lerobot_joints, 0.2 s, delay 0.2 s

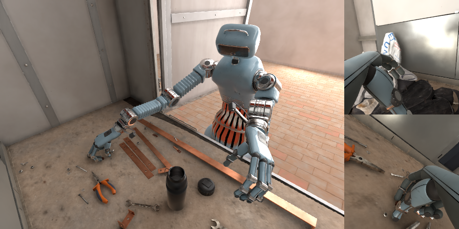R joints 92 29 -3 37 2 -54 28, 939 -269 16, 0 0 -100, 94 -33 0, 26, tips 16 67 127, 26 109 127, 7 109 127, -9 63 71, -21 61 62. L joints 73 28 21 113 -1 -90 48, 788 311 256, 53 -31 -79, -71 -67 -22, 104, tips 16 -29 126, 25 -149 127, 6 -149 127, -11 -150 122, -28 -153 106. Torso joints 20. Camera 1116 396 668, -59 -58 -56, -70 72 -1
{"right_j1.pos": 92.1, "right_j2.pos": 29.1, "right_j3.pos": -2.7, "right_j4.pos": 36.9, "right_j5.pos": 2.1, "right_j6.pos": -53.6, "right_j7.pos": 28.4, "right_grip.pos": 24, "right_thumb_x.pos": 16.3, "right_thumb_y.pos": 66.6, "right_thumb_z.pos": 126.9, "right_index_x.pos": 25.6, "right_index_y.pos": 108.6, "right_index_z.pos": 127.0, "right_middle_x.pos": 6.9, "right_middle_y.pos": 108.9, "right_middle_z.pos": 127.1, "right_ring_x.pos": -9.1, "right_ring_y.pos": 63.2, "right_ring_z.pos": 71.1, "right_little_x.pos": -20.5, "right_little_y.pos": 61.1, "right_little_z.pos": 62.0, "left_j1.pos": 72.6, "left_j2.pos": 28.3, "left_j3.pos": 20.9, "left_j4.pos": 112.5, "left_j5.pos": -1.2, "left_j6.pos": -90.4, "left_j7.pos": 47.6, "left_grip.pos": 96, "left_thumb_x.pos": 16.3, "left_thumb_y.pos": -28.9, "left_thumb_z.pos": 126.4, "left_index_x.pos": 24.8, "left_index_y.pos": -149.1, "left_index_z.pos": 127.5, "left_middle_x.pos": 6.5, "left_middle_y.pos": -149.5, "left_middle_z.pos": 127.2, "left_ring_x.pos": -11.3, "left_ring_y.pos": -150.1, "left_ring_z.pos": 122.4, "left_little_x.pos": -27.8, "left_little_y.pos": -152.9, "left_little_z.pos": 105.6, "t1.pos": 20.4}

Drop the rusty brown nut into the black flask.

{"right_j1.pos": 92.1, "right_j2.pos": 29.1, "right_j3.pos": -2.7, "right_j4.pos": 36.9, "right_j5.pos": 2.1, "right_j6.pos": -53.6, "right_j7.pos": 28.4, "right_grip.pos": 24, "right_thumb_x.pos": 16.3, "right_thumb_y.pos": 68.1, "right_thumb_z.pos": 126.0, "right_index_x.pos": 25.6, "right_index_y.pos": 110.6, "right_index_z.pos": 127.0, "right_middle_x.pos": 6.9, "right_middle_y.pos": 109.9, "right_middle_z.pos": 127.1, "right_ring_x.pos": -10.1, "right_ring_y.pos": 63.1, "right_ring_z.pos": 71.6, "right_little_x.pos": -19.6, "right_little_y.pos": 61.0, "right_little_z.pos": 62.4, "left_j1.pos": 72.6, "left_j2.pos": 28.3, "left_j3.pos": 20.9, "left_j4.pos": 112.5, "left_j5.pos": -1.2, "left_j6.pos": -90.4, "left_j7.pos": 47.6, "left_grip.pos": 96, "left_thumb_x.pos": 16.2, "left_thumb_y.pos": -29.2, "left_thumb_z.pos": 126.9, "left_index_x.pos": 24.8, "left_index_y.pos": -149.1, "left_index_z.pos": 127.9, "left_middle_x.pos": 6.5, "left_middle_y.pos": -150.1, "left_middle_z.pos": 127.3, "left_ring_x.pos": -11.4, "left_ring_y.pos": -149.9, "left_ring_z.pos": 122.5, "left_little_x.pos": -28.0, "left_little_y.pos": -152.7, "left_little_z.pos": 105.1, "t1.pos": 20.3}
